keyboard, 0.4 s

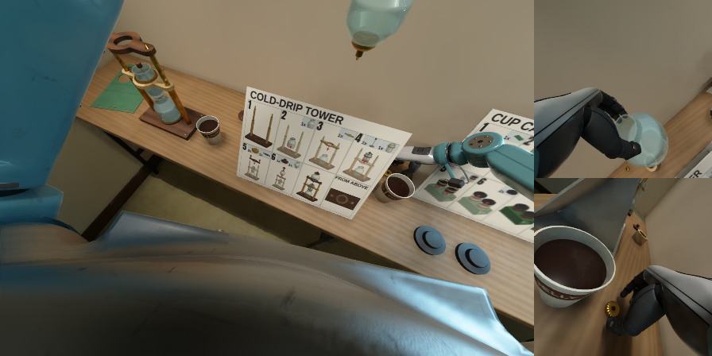R 441 559 305, -1 100 0, -79 0 61, 29, tips 15 16 124, 15 77 125, 6 43 74. L 198 94 405, 0 100 0, -48 0 -88, 49, tips 14 -12 125, 21 -76 125, 4 -77 126. Base. Camera 1349, 0 90 44, 100 0 0

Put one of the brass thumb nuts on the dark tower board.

R> f12 L> x15
